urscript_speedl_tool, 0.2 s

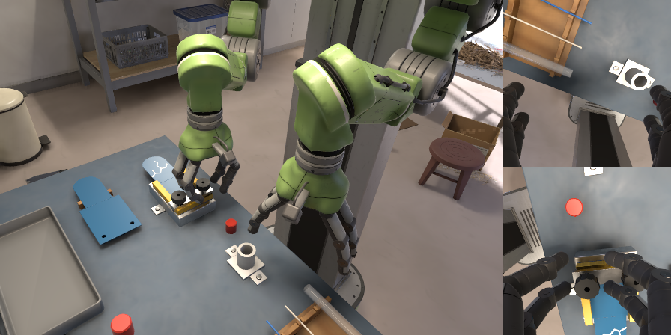R -62 489 545, 0 100 0, -83 0 -56, 37, tips 18 -26 147, 18 26 146, -18 26 147, -18 -26 147. L 100 434 375, 0 100 0, -88 0 48, 126, tips 18 74 147, 18 -74 147, -18 -74 147, -18 74 147. Base. Camera 1377, 3 62 78, 100 -5 0

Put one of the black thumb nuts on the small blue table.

speedl(in_tool([-0.001, 0.014, 0.003, 0.00, -0.02, 0.70]), a=5) # right
rq_move(181) # right
set_thumb([0.000, 0.000, 0.000]) # right
set_index([0.000, 0.000, 0.000]) # right
set_middle([0.000, 0.000, 0.000]) # right
set_ring([0.000, 0.000, 0.000]) # right
speedl(in_tool([0.002, 0.000, 0.001, 0.00, 0.00, 0.00]), a=5) # left
rq_move(0) # left
set_thumb([0.000, 0.000, 0.000]) # left
set_index([0.000, 0.000, 0.000]) # left
set_middle([0.000, 0.000, 0.000]) # left
set_ring([0.000, 0.000, 0.000]) # left
set_base([0.000, 0.000, 0.00])
